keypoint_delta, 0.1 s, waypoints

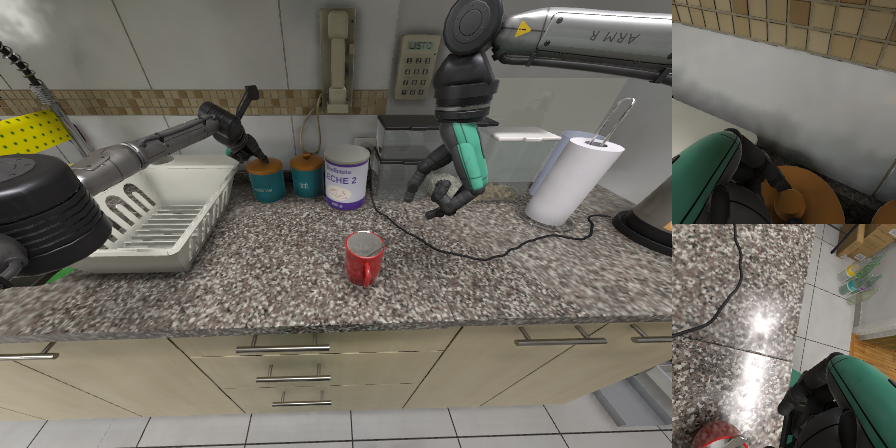R 143 208 309, -46 88 12, 80 48 -36, 18, tips 15 24 124, 15 70 125, 7 44 74, -10 40 66, -21 39 59. L -226 278 664, 43 80 42, 72 -3 -69, 10, tips 13 -29 124, 15 -64 125, 7 -45 62, -10 -43 56, -22 -42 51. Camera 1309, 0 63 78, 100 0 0

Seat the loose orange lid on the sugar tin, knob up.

R500500500497498501504502498t500500500i500500500m500499499r500500500l500500500 L501504501492501507506500493t501480494i504520493m500501501r500500500l501501500
